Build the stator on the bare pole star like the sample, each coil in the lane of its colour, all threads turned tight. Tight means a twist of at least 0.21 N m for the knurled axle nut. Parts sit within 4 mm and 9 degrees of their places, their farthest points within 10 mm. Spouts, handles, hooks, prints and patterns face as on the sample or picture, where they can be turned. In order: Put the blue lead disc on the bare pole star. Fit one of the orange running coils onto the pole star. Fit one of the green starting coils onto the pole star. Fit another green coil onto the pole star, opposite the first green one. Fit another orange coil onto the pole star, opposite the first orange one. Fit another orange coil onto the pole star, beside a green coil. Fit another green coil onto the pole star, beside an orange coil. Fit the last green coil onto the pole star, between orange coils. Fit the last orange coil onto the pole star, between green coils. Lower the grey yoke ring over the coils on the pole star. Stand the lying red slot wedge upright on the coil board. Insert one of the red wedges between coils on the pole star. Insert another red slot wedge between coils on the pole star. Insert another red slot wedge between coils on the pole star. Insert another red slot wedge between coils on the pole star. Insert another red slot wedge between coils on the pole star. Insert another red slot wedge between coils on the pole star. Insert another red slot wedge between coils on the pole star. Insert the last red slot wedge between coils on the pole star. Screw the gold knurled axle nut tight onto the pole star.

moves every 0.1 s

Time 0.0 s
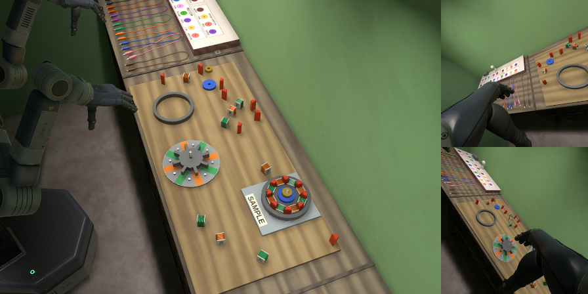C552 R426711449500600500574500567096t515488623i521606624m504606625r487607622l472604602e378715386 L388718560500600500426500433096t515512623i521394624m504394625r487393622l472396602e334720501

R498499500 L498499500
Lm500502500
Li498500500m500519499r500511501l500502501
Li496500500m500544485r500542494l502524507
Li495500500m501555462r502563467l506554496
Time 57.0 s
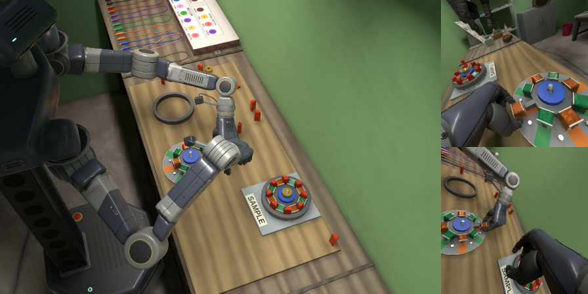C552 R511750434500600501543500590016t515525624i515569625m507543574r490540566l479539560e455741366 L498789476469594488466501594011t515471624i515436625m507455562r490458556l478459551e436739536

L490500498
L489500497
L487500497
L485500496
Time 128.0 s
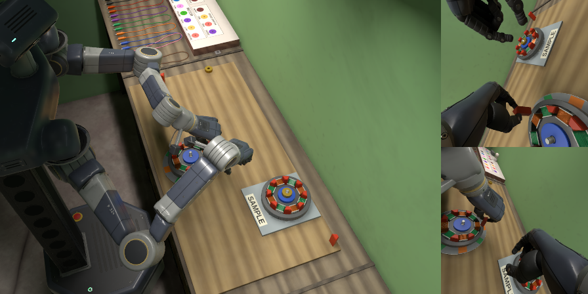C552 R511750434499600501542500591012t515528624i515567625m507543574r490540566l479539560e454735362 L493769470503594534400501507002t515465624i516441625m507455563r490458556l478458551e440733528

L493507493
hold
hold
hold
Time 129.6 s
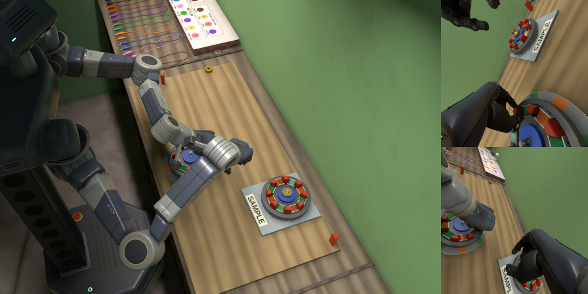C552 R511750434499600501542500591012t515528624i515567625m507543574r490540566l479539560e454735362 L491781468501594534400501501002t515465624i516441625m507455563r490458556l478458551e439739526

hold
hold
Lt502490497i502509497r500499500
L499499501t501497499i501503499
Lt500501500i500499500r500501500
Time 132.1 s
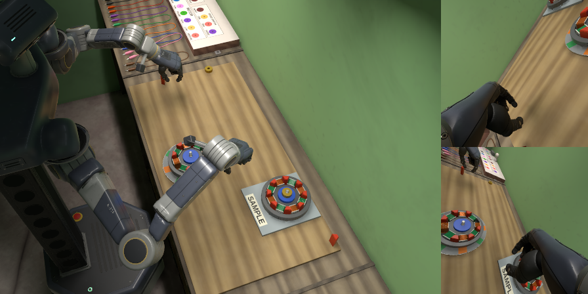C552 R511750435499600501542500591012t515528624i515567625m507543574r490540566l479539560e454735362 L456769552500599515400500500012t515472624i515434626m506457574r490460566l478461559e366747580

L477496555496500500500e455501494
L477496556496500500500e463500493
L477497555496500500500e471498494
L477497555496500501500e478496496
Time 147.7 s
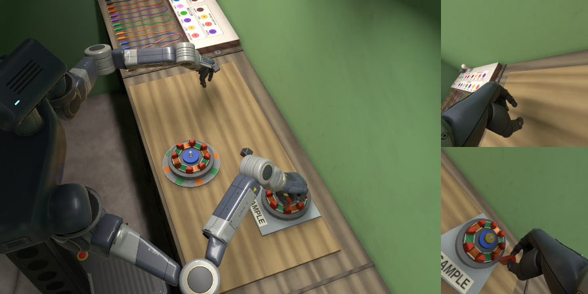C552 R550763415509598485587499548002t515535624i516559625m507545563r490541557l479541552e489729340 L490778558500600499454499411014t515473624i515433625m507457574r490460566l479461559e398735536

R447487528500496501500r500502499l500501499e504496508 L501506557501493500500
R447490528500495501500e505497512 L502506557501494499500
R447492528500495501500e506497516 L502507554501494499500
R446494528500495501500e507497520 L502505541501496499500
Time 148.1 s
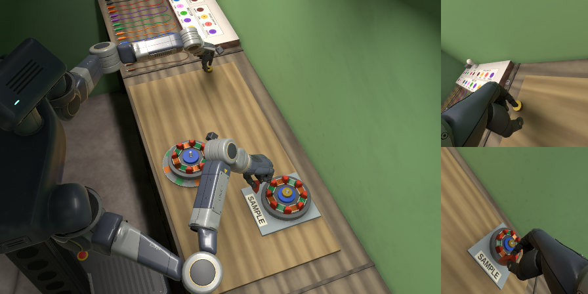C552 R527758427510598485584499554002t515535624i516559625m507545563r490543556l478542551e491727344 L490782584500600500463500407014t515473624i515433625m507457574r490460566l479461559e404733535

R446496528500495501500e507498524 L501503526501498500500
R447498527500495501500e507498529 L500501512501499500500
R447501527500495500500e507498532
R447504527500496500500
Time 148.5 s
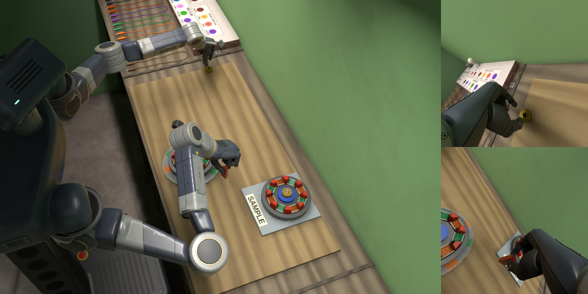C552 R503758440511598486580499561002t515535624i516559625m507545563r490543556l478542551e494726356 L491783591500600500465500406014t515473624i515433625m507457574r490460566l479461559e408732535

R448505527500496501500 L500498498
R448508527500496501500
R448512526500496500500e497503545
R450515525500496500500e493503546
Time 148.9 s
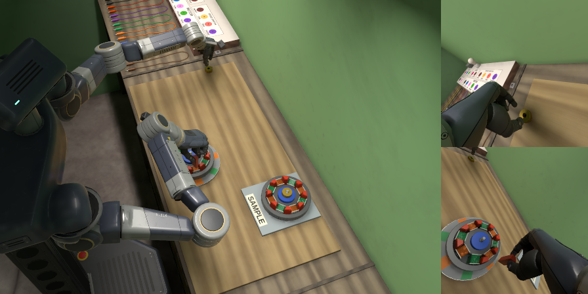C552 R483761451511598487576500565002t515535624i516559625m507545563r490543556l478542551e494728376 L491783591500600500465500406014t515473624i515433625m507457574r490460566l479461559e408732535

R454517523500497501500e490506543
R469519515
R485518507500499500500
R495511501
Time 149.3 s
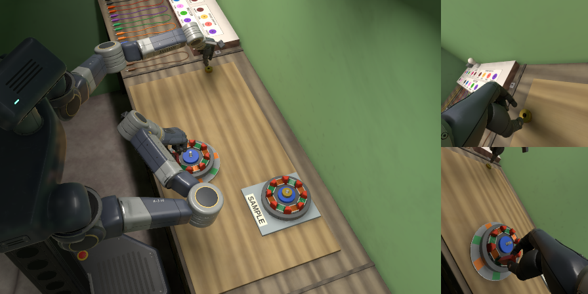C552 R466770460512598486574500567002t515535624i516559625m507545563r490543556l478542551e491731389 L491783592500600500465500406014t515473624i515433625m507457574r490460566l479461559e408732534

hold
Rt502512496
hold
hold
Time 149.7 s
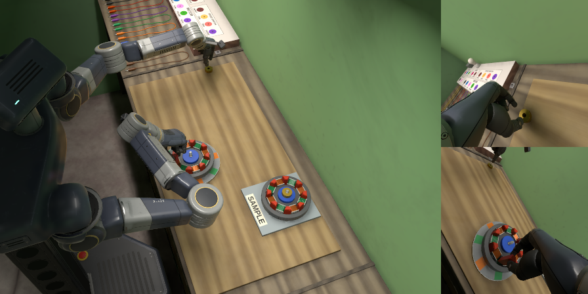C552 R466771460512598487574500568002t515535624i516559625m507545563r490543556l478542551e490731389 L491783591500600500465500406014t515473624i515433625m507457574r490460566l479461559e408732534

hold
R501499498
hold
R500500498
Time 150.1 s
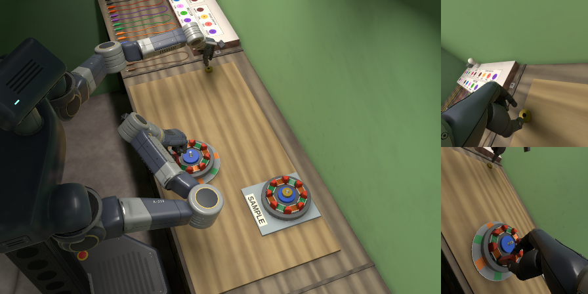C552 R466771460512598487574500568002t515535624i516559625m507545563r490543556l478542551e491731389 L491783591500600500465500406014t515473624i515433625m507457574r490460566l479461559e408732535

hold
hold
hold
R499500498501501499500 L499503498t500509500i500491500
R500501498502502499500 L499508498500499500500
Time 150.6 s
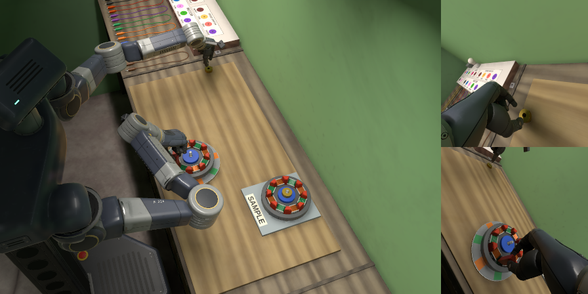C552 R466771459512598487574500567002t515535624i516559625m507545563r490543556l478542551e491732389 L491783591500600500465500406014t515473624i515433625m507457574r490460566l479461559e408732534

R500502499 L499515498
R500504499 L499519498
R499506499 L499516498
R499508499 L499510498
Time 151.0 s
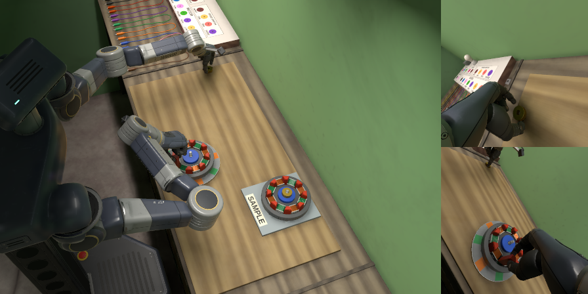C552 R466773459512599488575499566002t515535624i516559625m507545563r490543556l478542551e490733388 L491791591500600500466500406027t515482624i515424625m507456574r490460566l479461559e409736533

R499511499 Lm500500501
R500513499 L499500499
R500514499
R500513499e499503498
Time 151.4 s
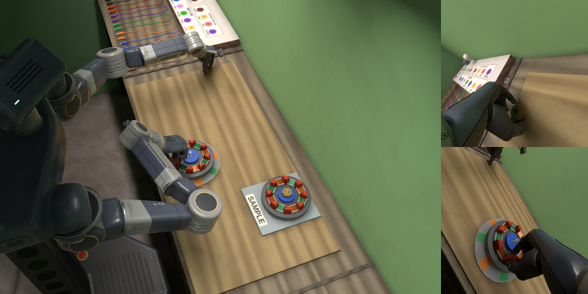C552 R466779460512599488575499566002t515535624i516559625m507545563r490543556l478542551e490736387 L491792591500600500466500406027t515482624i515424625m507457574r490460566l479461559e409736533

R500509499
R499505499
hold
hold
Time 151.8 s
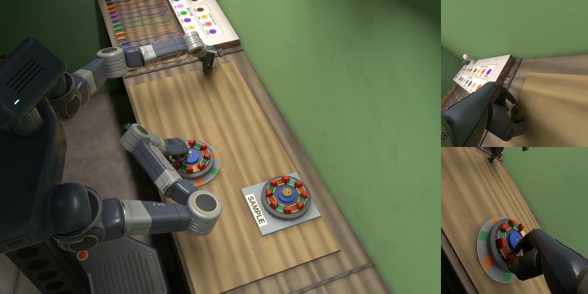C552 R466782460512599488575499566002t515535624i516559625m507545563r490543556l478542551e490737387 L491792591500600500466500406027t515482624i515424625m507457575r490460566l479461559e409736533

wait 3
L499498498
hold
hold
R500500499
hold
Rt502509497i501491497 Lt500496500i500504500
Rt500503499i500497499 L499500499i500505500
R500499498t500499500i500501500 L499501500500501500500t500496500i500505500
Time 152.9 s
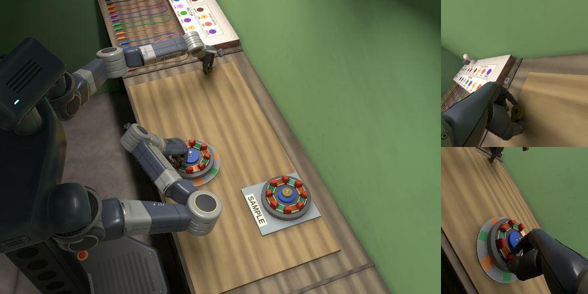C552 R466782460512599488575499566002t516534624i516559625m507545563r490543556l478542551e490737387 L490792591500600500466500406023t515480624i515427625m507457575r490460566l479461559e409736533

Rt500498500i500503500 Lt500496500i500505500
Rt500497500i500504500 Li500505500
R499498499t500496500i500504500 Lt500497500i500505500
R499496499t500496500i499506500m500498503r500498504l500498504 Lt500497500i500505500
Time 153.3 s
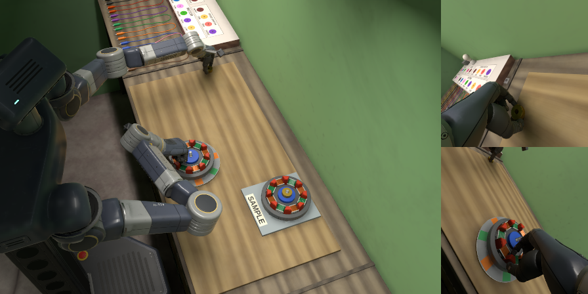C552 R466781459512599488575499566007t515531624i516562625m507545563r490543556l478542551e490736387 L490793591500600500465500406018t515476624i515431626m507457575r490460566l479461559e409736533

R501488498i499504500m500498507r500499503l500499503 Lt500496500i500506500
R504480493m499499509r500498507l501498506 Lt500498500i500505499
R515476479501498500500t500499500m499500506l501500503 Lt500493498i501510497m500500497r500499498l500499499
R527476465502496501500m500501504r500500504l500500503e512489447 L499499498t501487497i502515496r500500497l501500497
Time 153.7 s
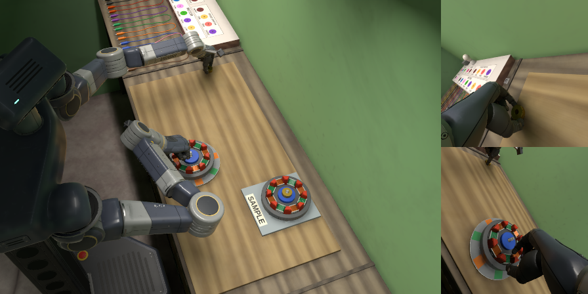C552 R470774456513599489574498567011t515528624i515567625m506543571r490540563l479540556e492734382 L490793591500600500465500406016t515476624i515433626m507456574r490460565l478461559e409736533

R533480456502494502500r500500502l500500502e508490430 L499495497t501486497i502514496m500500497r500500497l501499497
R535484453501493503500m500501502r500500502e499495422 L499489493500501500500t501485497i502515496m500500497r500500497
R535485453502493503500e488498421 L497482480500504500500m500500497r500500497l501499498
R534484453502492502500l501500501e479500423 L495479464500508500500t501485496m500500497r500500497l500500498
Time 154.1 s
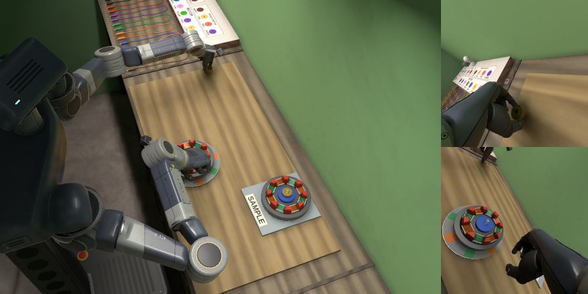C552 R485766436509599493567499574012t515528624i515567625m506544574r490541565l478540558e492731348 L490789587500600500463500407015t515475624i515434625m507456570r490460561l479460556e405736534

R534484453502492502500r500500501e471501430 L493480451500512500500m500500497r500500497l500500498
R536485453502492503500e466502440 L493482443500516500500
R537486453502491503500l500499501e465504451 L493485439500519500500m500500497r500499497l500499498
R537486453502491503500e469503463 L493487438499521500500e478503502
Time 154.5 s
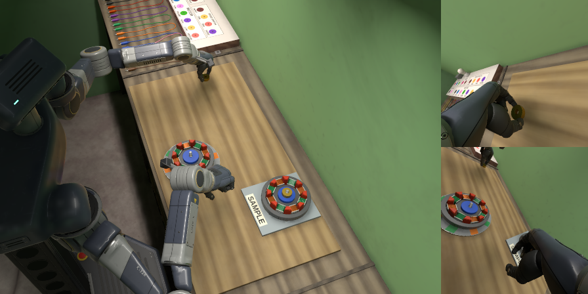C552 R501759416506600497557499582012t515528624i515567625m506544574r490541566l479539559e477732321 L487781563500600501442501418015t515475624i515434626m507456566r490460558l479460553e393738536

R536485454501492503500e475501474 L493488439499522500500m500500497l500499498e482502501
R535485454501492503500e482499482 L492488439499523500500e486502500
R534486455501493502500e488498488 L492489438499524500500m500499498r500499499l500499499e489501500
R533486457500494502500e494496494 L492490438499525501500e494500500
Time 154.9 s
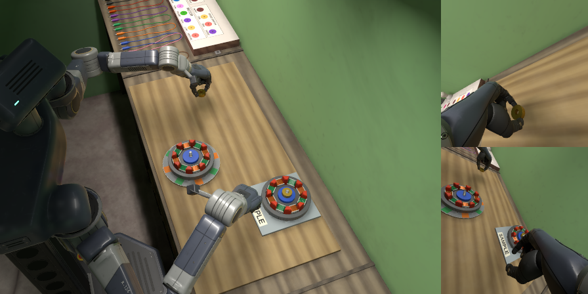C552 R517753396502600500547499588012t515528624i515567625m506544574r490540566l479539560e468732311 L484776536501600500418501443015t515474624i515434626m507456563r490459557l478459551e386739536

R525489467500495501500e499495498 L493491438500525501500e498499500
R516494478500497501500e500496499 L493492438500524500500r499498499e502499501
R507497490 L492492438499524500500e507500500
R501498497 L492493438499523500500e512499500
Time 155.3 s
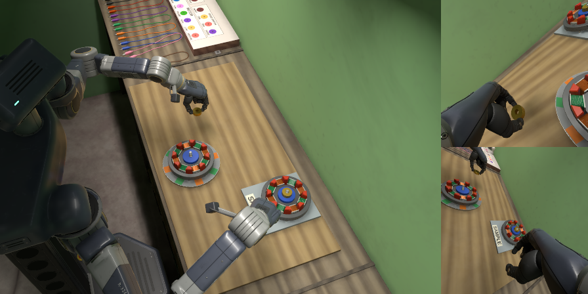C552 R526750385499600501543500590012t515528624i515567625m506544574r490540566l479539560e468730310 L481773509500600501403500476015t515474624i515434626m507455563r490457556l478458551e386739536

L493494438499521500500e517499500
L493495439499520500500e522499499
L492497439499518500500e527499497
L492499443500516500500
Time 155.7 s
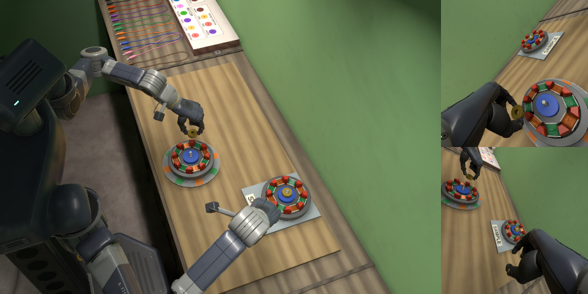C552 R526750385500600500543500590012t515528624i515567625m506544574r490540566l479539560e468730310 L478771481500600500400500507015t515474624i515434626m507455563r490457556l478458551e396738536

L494503459500511500500
L496507476499505500500
L498506489499502500500
hold
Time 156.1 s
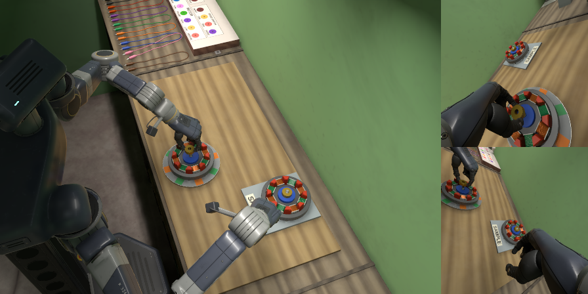C552 R526750385500600500543500590012t515528624i515567625m506544574r490540566l479539560e468730310 L477773469500600500402500518015t515474624i515434626m507455563r490457556l478458551e403740533

hold
hold
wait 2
R498500501 L499500502
hold
